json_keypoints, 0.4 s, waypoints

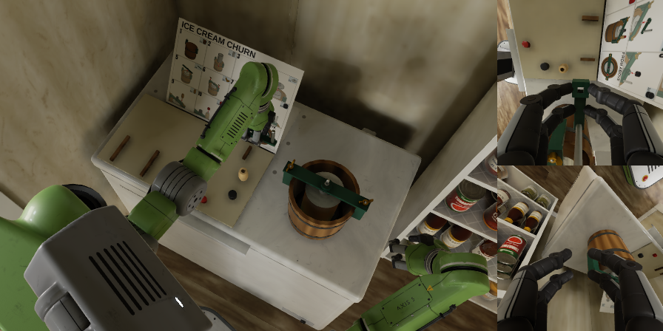R 573 -243 277, 27 36 -89, -80 60 0, 22, tips 18 -19 147, 18 19 147, -18 19 147, -18 -19 147. L 597 247 218, 0 0 -100, 97 24 0, 17, tips 19 17 145, 18 -16 146, -18 -14 146, -18 13 145. Base. Camera 97 -167 1370, 32 29 -90, 66 -75 0
{"right": {"points": [540.2, -286.7, 383.6, 589.8, -255.9, 276.7, 556.5, -230.7, 276.6], "thumb": [18.4, -18.8, 146.6], "index": [18.4, 18.9, 146.7], "middle": [-18.4, 18.9, 146.7], "ring": [-18.4, -18.9, 146.7]}, "left": {"points": [597.4, 246.5, 337.7, 615.3, 251.4, 217.7, 579.5, 242.5, 217.7], "thumb": [18.5, 16.7, 145.3], "index": [18.4, -16.2, 146.0], "middle": [-18.4, -13.7, 145.6], "ring": [-18.4, 13.3, 145.5]}, "base": [0.0, 0.0, 0.000]}

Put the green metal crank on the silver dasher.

{"right": {"points": [540.0, -287.4, 383.3, 589.6, -256.5, 276.5, 556.5, -231.4, 276.5], "thumb": [18.4, -18.7, 146.6], "index": [18.4, 19.2, 146.8], "middle": [-18.4, 19.2, 146.8], "ring": [-18.4, -19.3, 146.8]}, "left": {"points": [631.4, 97.8, 398.3, 641.3, 100.2, 278.2, 619.9, 94.9, 278.3], "thumb": [17.9, -14.7, 127.9], "index": [18.4, 28.3, 115.4], "middle": [-18.4, 29.4, 115.6], "ring": [-18.4, -28.7, 116.5]}}
